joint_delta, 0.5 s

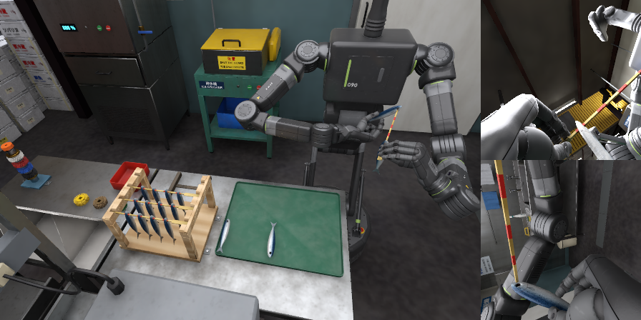R joints 51 41 -71 118 137 -48 63, 222 46 288, -74 56 37, 21 71 -67, 7, tips 15 32 124, 15 62 125, 7 45 62, -11 43 56, -22 42 51. L joints 49 11 -25 60 -35 95 99, 452 27 331, -38 -91 -18, 19 11 -98, 0, tips 15 -39 124, 21 -54 126, 4 -51 125, -13 -48 122, -27 -49 109. Torso joints 381. Base. Camera 1118 -204 876, -70 -21 -68, -23 97 -7

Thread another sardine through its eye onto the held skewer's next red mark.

R493501511482514490493493t501509498i501490497m500500500r500500500l501499501 L500500500500500500500501t500484494i500509497m500505497r501502499l500500500
